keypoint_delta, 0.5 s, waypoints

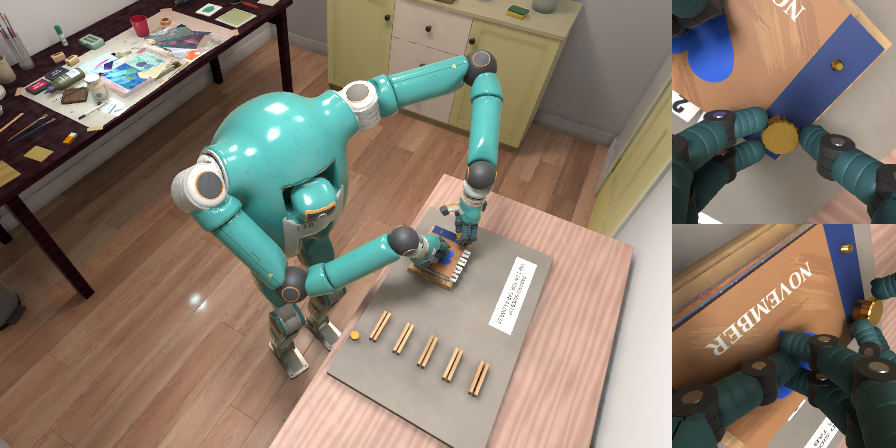R 290 1029 735, 54 76 36, 63 -65 42, 0, tips 0 0 142, 12 5 146, -12 5 147. L 360 1016 800, 0 100 0, -11 0 99, 20, tips 0 18 146, 12 -18 146, -12 -19 147. Base. Camera 1100, 0 77 64, 100 0 0

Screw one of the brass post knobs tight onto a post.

R500503500500500500500500500t500502501i500496498m500495498 L499500499468500487530500512t500503500i500498500m500498500
